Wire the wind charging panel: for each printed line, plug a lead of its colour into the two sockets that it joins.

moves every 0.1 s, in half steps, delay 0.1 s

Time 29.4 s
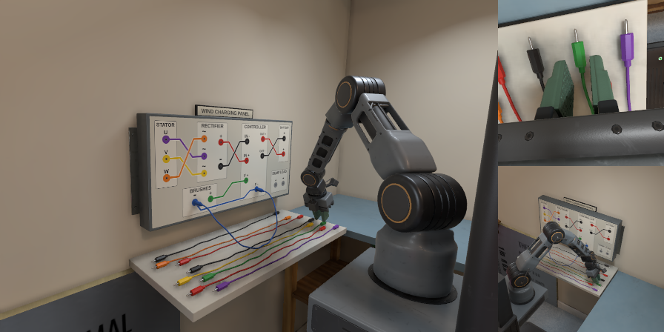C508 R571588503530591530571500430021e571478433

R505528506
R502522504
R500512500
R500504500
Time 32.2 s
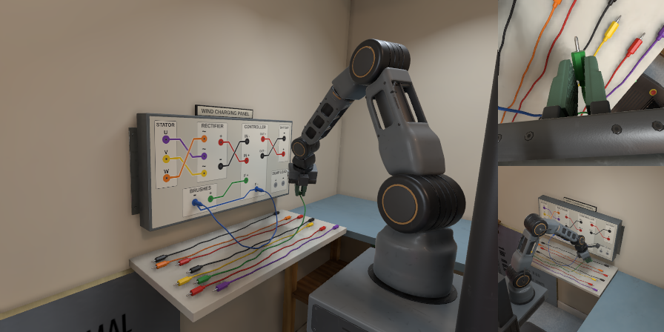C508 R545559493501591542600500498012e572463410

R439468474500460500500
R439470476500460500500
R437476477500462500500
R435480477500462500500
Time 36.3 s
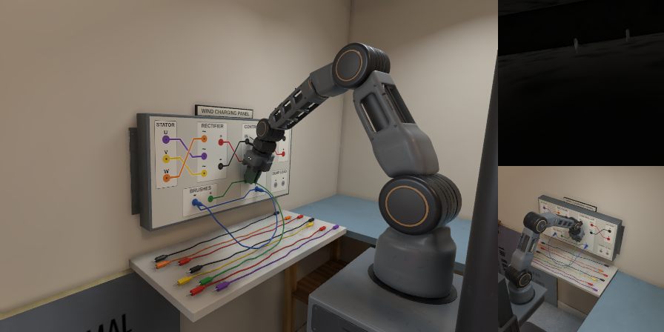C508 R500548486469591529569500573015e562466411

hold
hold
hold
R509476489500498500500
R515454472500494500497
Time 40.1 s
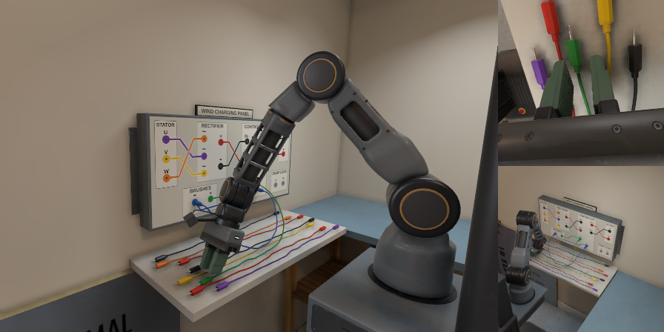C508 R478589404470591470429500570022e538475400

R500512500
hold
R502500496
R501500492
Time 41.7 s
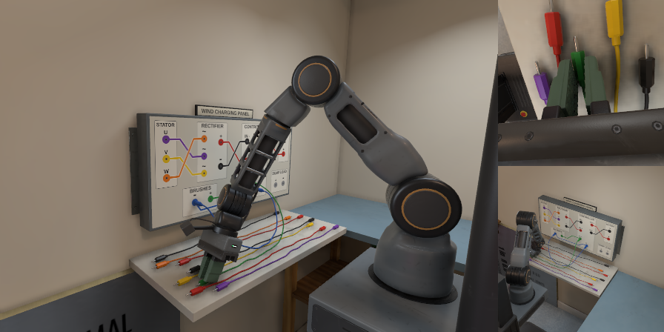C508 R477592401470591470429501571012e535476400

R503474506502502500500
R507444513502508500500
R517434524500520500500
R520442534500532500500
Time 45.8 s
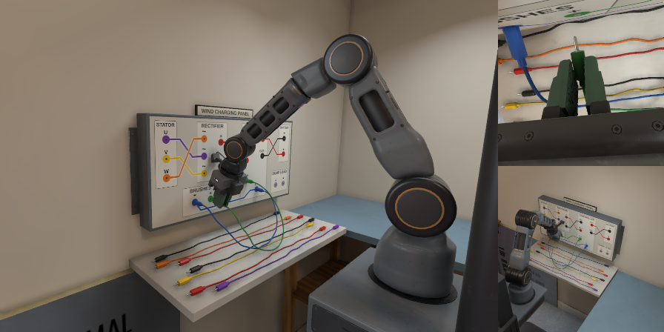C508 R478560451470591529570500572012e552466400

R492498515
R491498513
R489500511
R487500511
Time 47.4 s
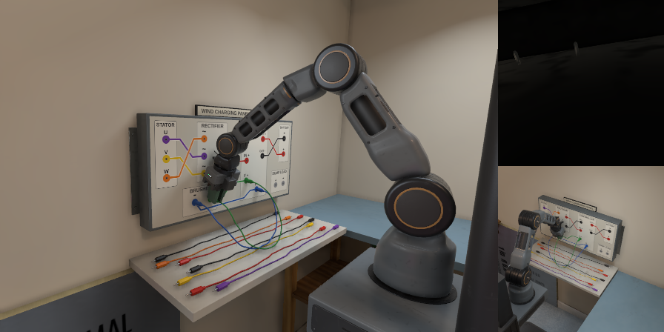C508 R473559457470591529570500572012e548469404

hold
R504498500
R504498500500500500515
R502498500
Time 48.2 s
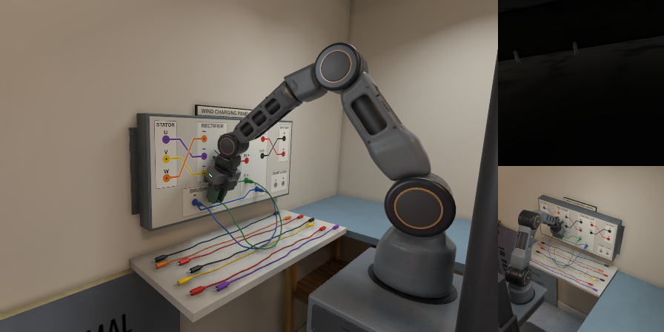C508 R473558458469591529570500572025e549468404

hold
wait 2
R504504496500500500493
R507508493500500500473
R506506495
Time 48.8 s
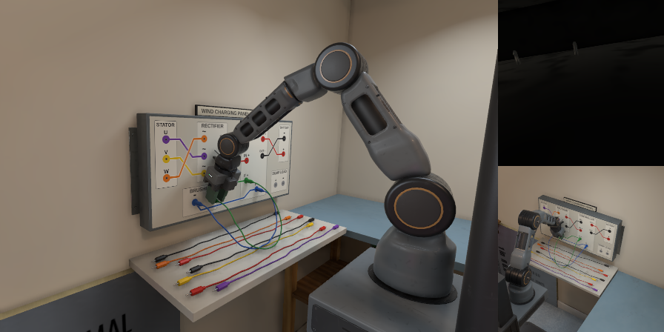C508 R473559457470591529570500572027e549468403

hold
hold
hold
hold
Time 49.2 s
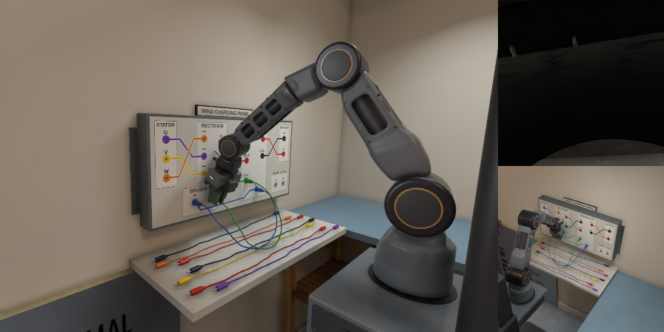C508 R474560456469591530570500572012e549468403

R500500502
R495500507
R489500511
R486500516
R482500520
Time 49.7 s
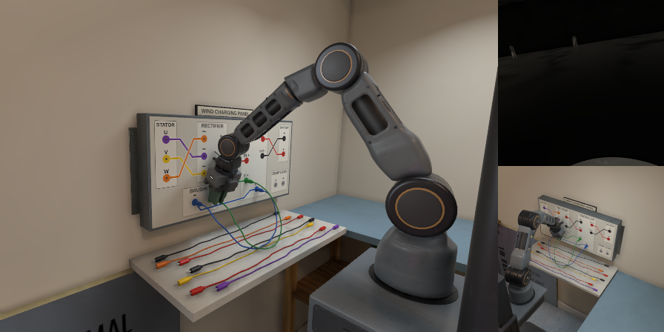C508 R473559457470591529570500572012e548469404

hold
hold
R493502509
R502502500
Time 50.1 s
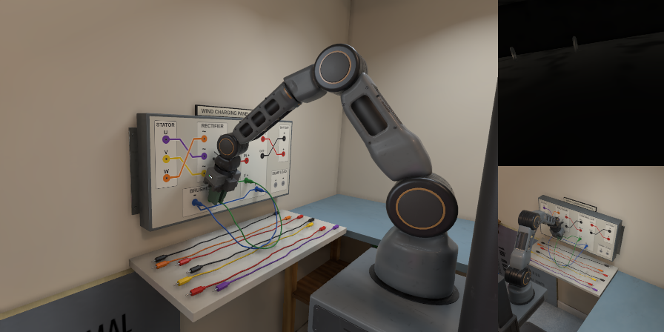C508 R473559457471592528569500572012e548469404

R504500498
R504500500
hold
hold
R502500502500500500515
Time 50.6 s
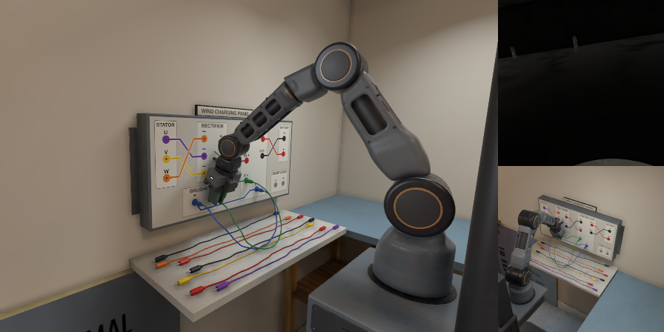C508 R473560457469591529569500572012e549468403

hold
hold
R502500502
hold
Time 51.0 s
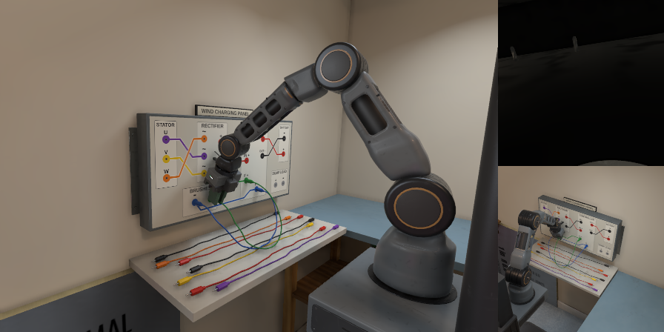C508 R473560457469591529569500572012e549468403

hold
hold
hold
R500500500500500500493
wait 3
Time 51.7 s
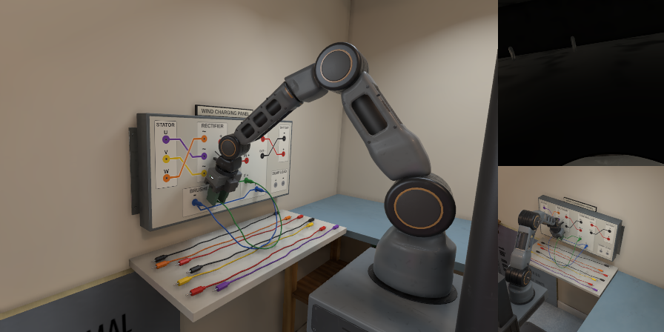C508 R474560457469591529569500572027e549468403

hold
hold
R500500500500500500480
hold
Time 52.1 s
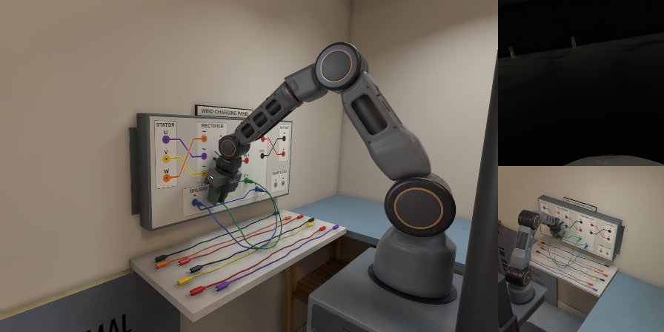C508 R474560457469591529569500572020e549468403

hold
hold
R498500504
R493500509
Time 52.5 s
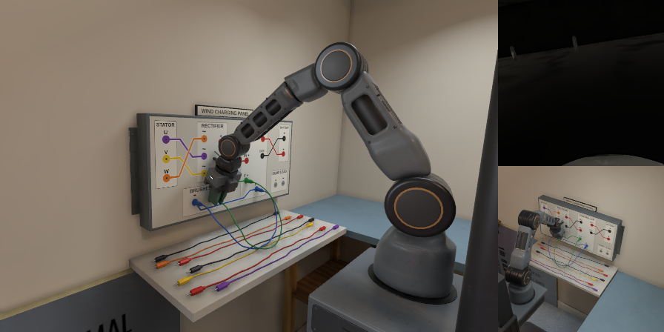C508 R473560457469591529569500572012e549468403

R487500513
R480500520
R478500524
hold
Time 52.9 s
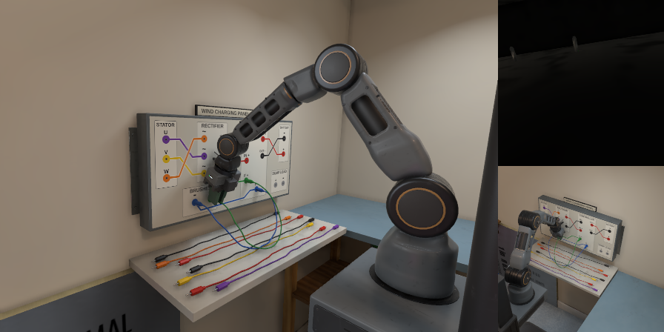C508 R473560457471592527569500572012e548469404

R480500522
hold
hold
R491500511
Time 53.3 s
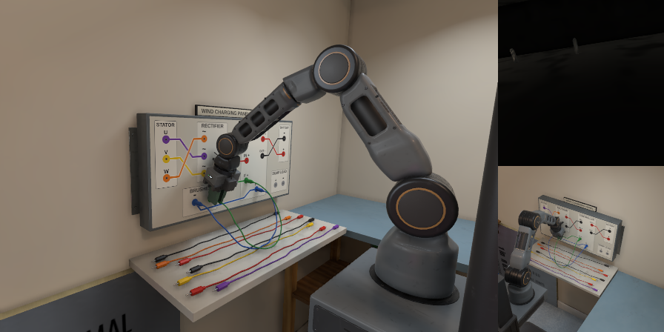C508 R473560457472592527569500572012e547470405

R500500500
R504500500
hold
hold
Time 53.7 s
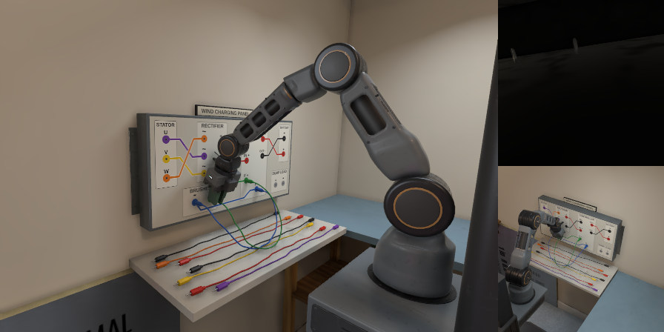C508 R473560457470591529569500572012e548469404

R502500502502500500515
hold
R502500502
R500498502
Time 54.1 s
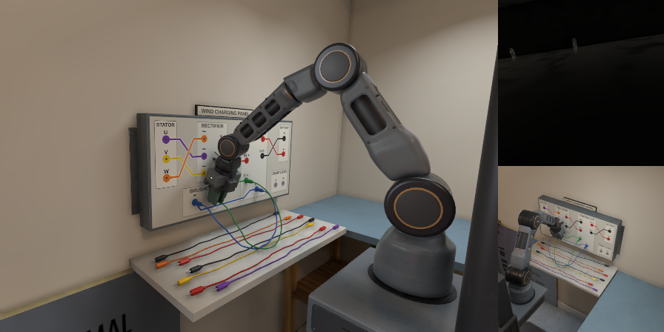C508 R473560457470591529569500572020e548469404

hold
hold
R500500500
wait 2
R509476491
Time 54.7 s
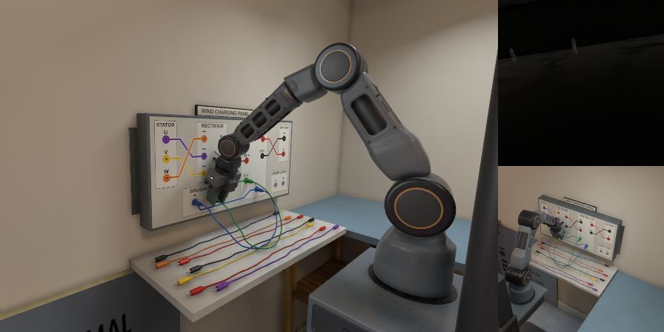C508 R473560457470591529569500572027e549469404

R518456480500496500497
R522454465500484500500
R523468455500470498500
R523482449502464498500
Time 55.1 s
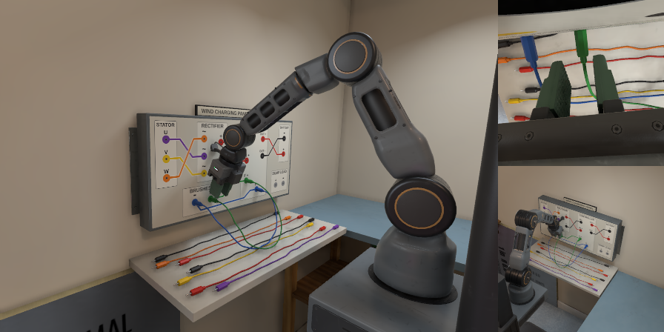C508 R477552452467591527563500577025e554465400

R521492450502464498500
R519502450500464498500
R517510450500462498500
R517514450500462500500
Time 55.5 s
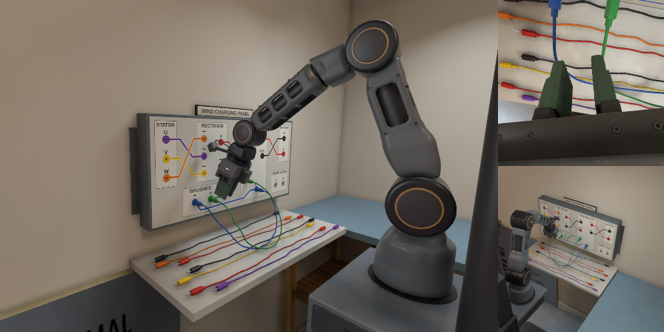C508 R481551441462591518540498592024e561461394

R517518448502464500500
R517522448502464500500
R517524448502462498500
R517526448500462498500
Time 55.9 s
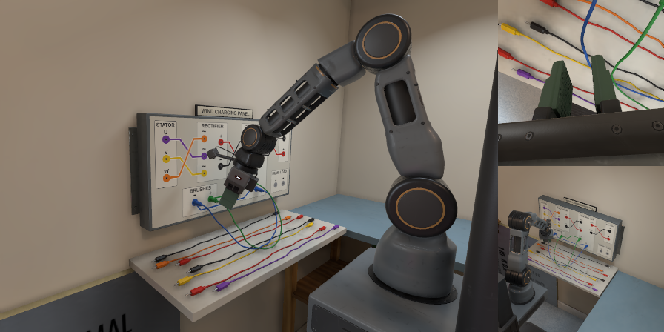C508 R485555430459591509514497599024e565459391

R515526448500462500500
R515528448502462500500
R513528448502462500500
R511530449502462500500
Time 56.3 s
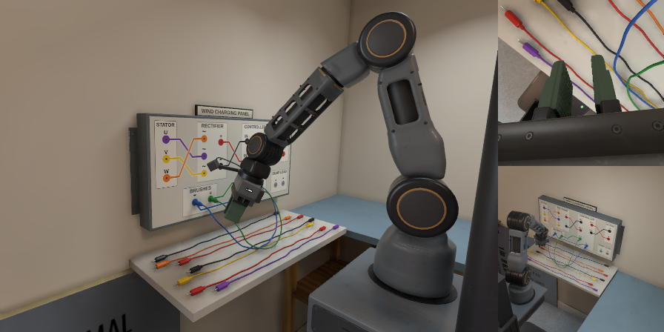C508 R489561419458591499486495599024e566459390

R511534451500464500500
R509538451500464500500
R503542453502462502500
R492550459502462502500
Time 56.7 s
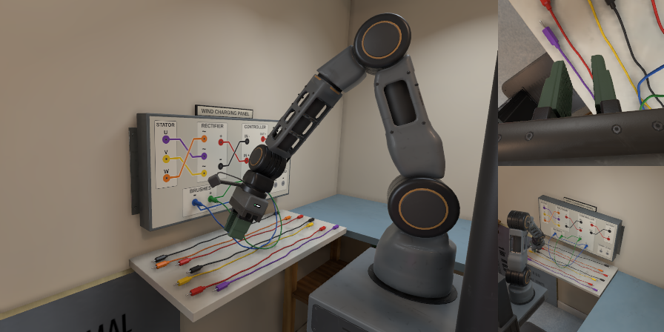C508 R491568408460591488460494592024e563459390

R479558470500464502500
R458552499500470500500
R440540526500478500500
R435524549
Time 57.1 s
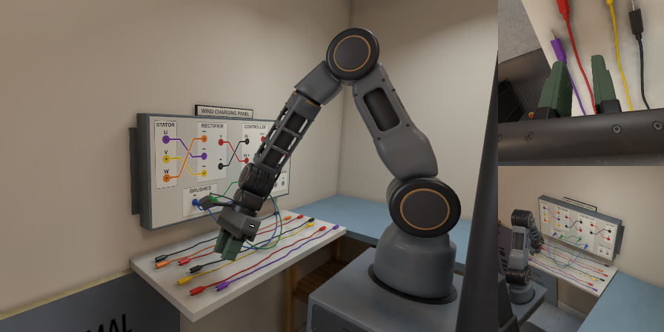C508 R484579404463591479440493579024e551465394

R436512559500496502500
R438504561
R440504561
R446504556
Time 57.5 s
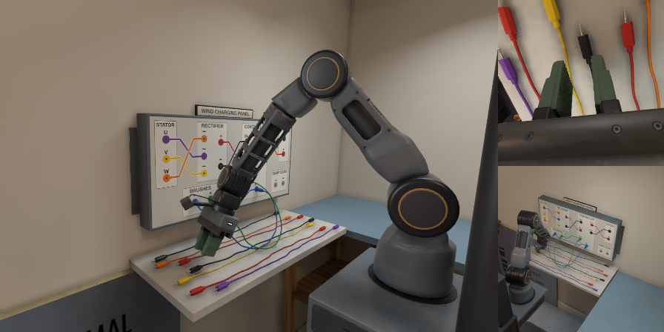C508 R470582416463590478437493577024e541473402

R453502549
R471500529
hold
hold
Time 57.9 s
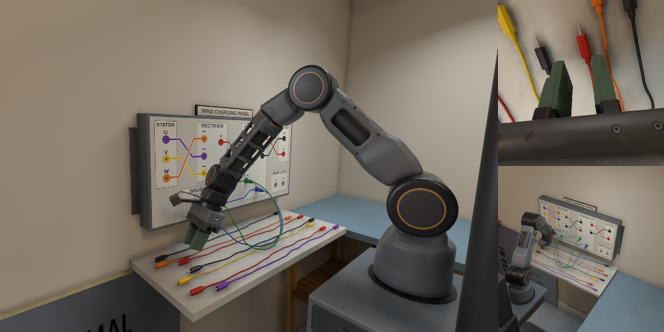C508 R462583425463590478437493578024e535479407

hold
hold
hold
hold
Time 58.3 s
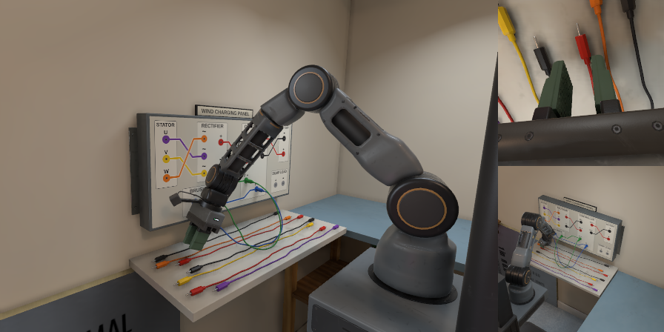C508 R462583425462590478438492578024e535479407

hold
hold
R490514497502500498500
R481530494502502500500
R479536494502502500500
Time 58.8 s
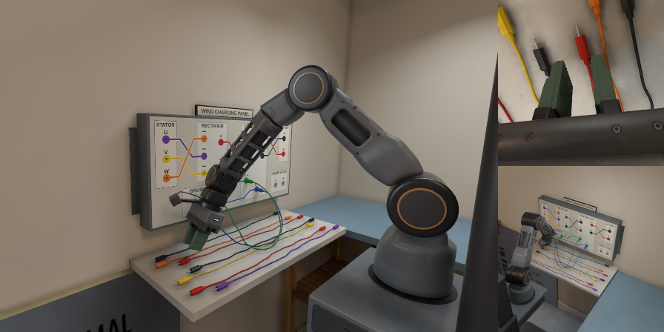C508 R461584424462590479438492578024e534480407

R485534496500502500500
R492530497
R496524498
R500512500
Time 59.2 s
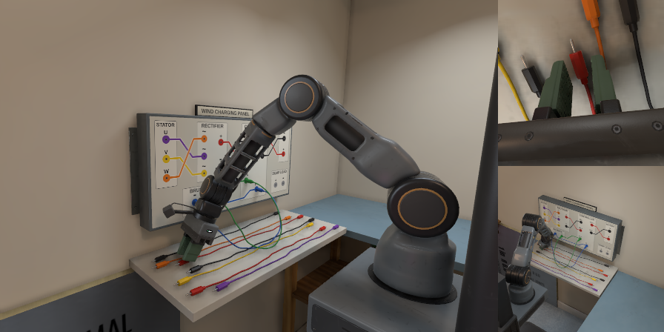C508 R458591423462590481440491579024e530485408

R500504500
R500504500500500500476
hold
hold
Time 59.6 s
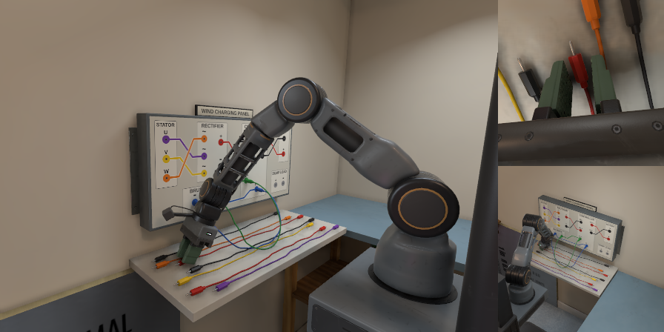C508 R458592423462590480439492579024e529485408

hold
hold
hold
hold
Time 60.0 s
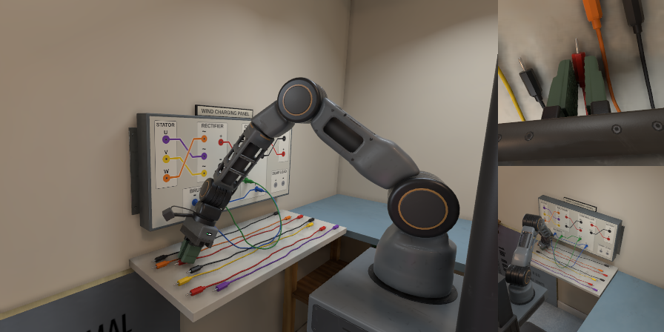C508 R458592423462590480439492579012e529485408

hold
hold
R512476497
R527452487500502498500
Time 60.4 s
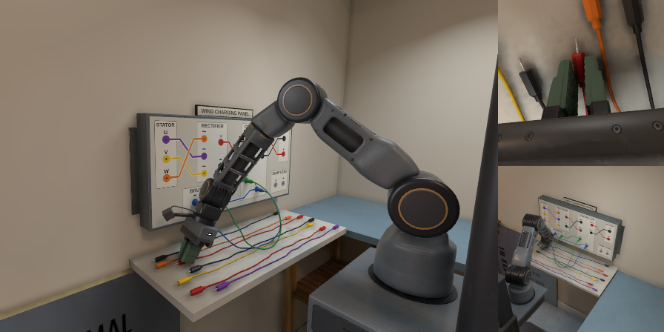C508 R458592423462590480439492579012e529486408

R554454464499506494500
R574476440499510490500
R585488429499514490500
R589488430497514488500
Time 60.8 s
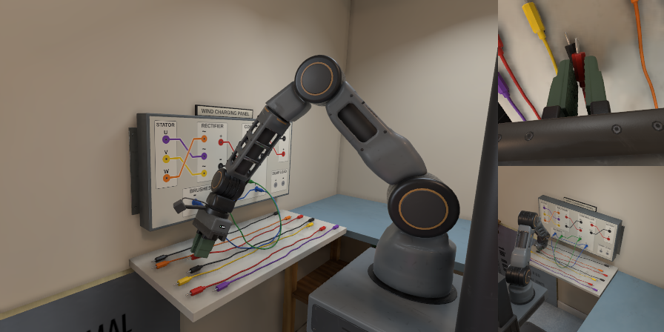C508 R470584414465592482444494582012e538475402

R597490447497518488500
R604492473499524488500
R602492513499532490500
R596494550501536490500
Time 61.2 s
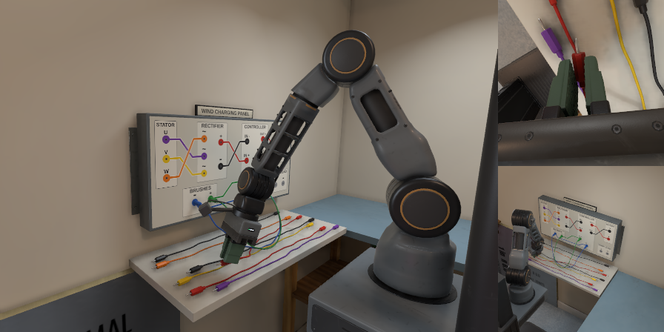C508 R492582406469594486457499590012e549466395

R588498573501538490500
R585498579503538492500
R585498581503538492500
R585498583501538490500
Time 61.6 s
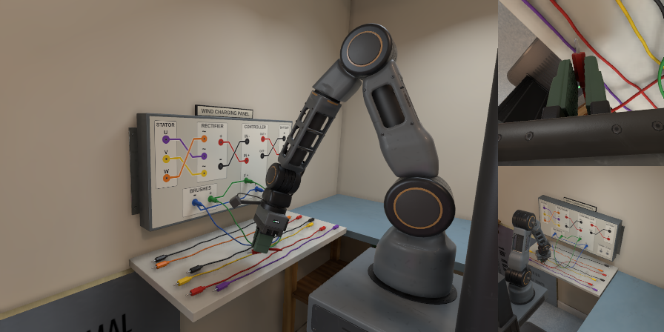C508 R512581423473596496486500599012e562461397

R585498583501538490500
R585498583501538492500
R585498581501538492500
R583496584499540490500
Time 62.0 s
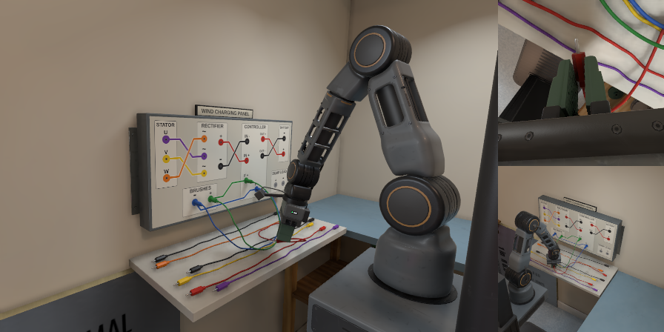C508 R528580438477597502510500599012e567461400

R582490586499540492500
R571480585499538494500
R543456582500536498500
R510432579502530500500
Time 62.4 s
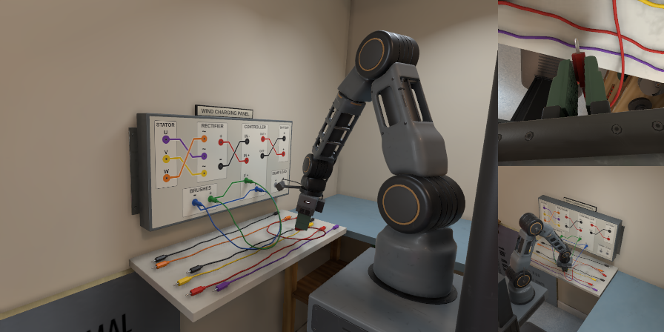C508 R543577456483598506538501593012e573461405

R479416567504522504500
R455412551505516508500
R440410541507514511500
R436412537507514511500
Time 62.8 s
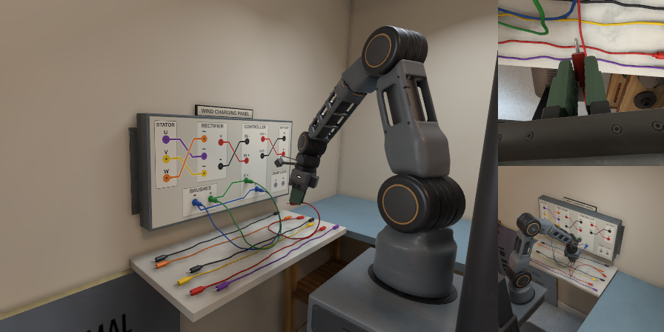C508 R537559469480597512552500586012e575460402

R429418532509516513500
R423424528509520513500
R420434523509518513500
R420446519509516511500
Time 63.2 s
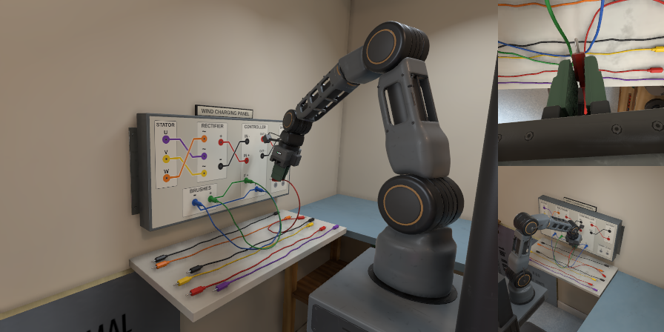C508 R521542475474594521562500578012e574459398

R425456516509514511500
R435462513507510509500
R463478508505506506500
R486492503
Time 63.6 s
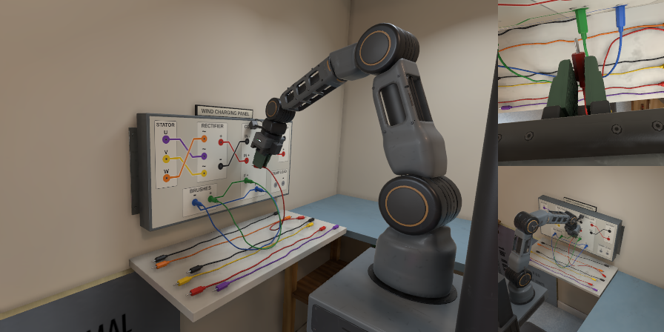C508 R506533478470591529569500572012e570460399

hold
hold
R499494508500498500500
R496486519498496498500
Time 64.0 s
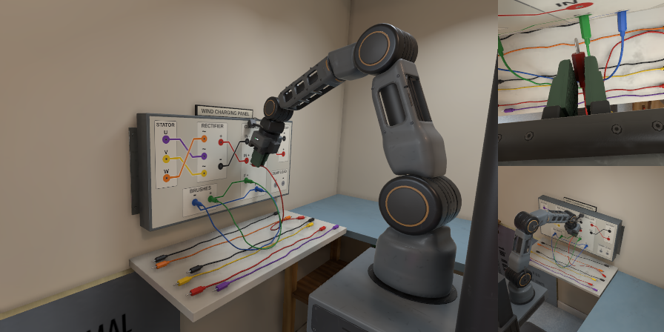C508 R506532478470591529569500572012e570460399

R494486521
R494492519
R494496515
R491500513
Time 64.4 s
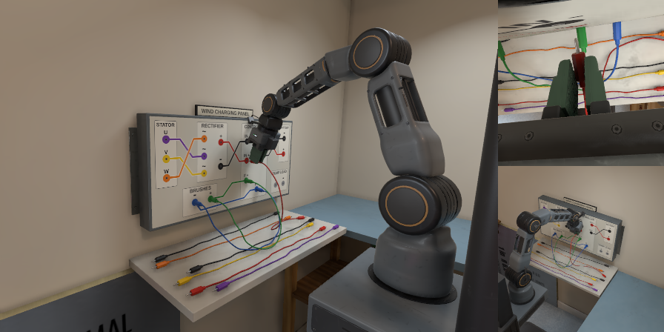C508 R504530482470591528568500573012e568461402

R489500511
R487500511
R485500514
R484500518
